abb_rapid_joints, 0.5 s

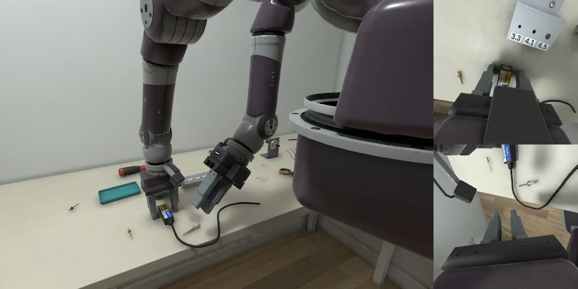R joints -30 34 62 81 133 43 93, 353 108 902, 18 68 -71, -19 -69 -70, 23. L joints -10 71 18 67 0 24 -5, 509 113 812, 1 0 -100, -26 -97 0, 50. Torso joints 827. Base. Camera 46 375 1180, 66 -68 -33, -72 -69 -2
T_ROB_R: MoveAbsJ [-30.2,33.6,62.3,81.4,133.4,42.6,92.7], vmax, fine, tool0;
T_ROB_R: g_MoveTo 22.7;
T_ROB_L: MoveAbsJ [-9.6,70.9,18.3,66.6,-0.1,23.7,-5.3], vmax, fine, tool0;
T_ROB_L: g_MoveTo 50.3;
Set_torso [826.8];
Set_base [0.0,0.0,0.0];

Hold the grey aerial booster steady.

T_ROB_R: MoveAbsJ [-30.2,33.6,62.4,81.4,133.5,42.6,92.7], vmax, fine, tool0;
T_ROB_L: MoveAbsJ [-9.7,62.7,19.2,72.6,-0.2,24.7,-5.0], vmax, fine, tool0;
Set_base [0.2,0.0,0.0];
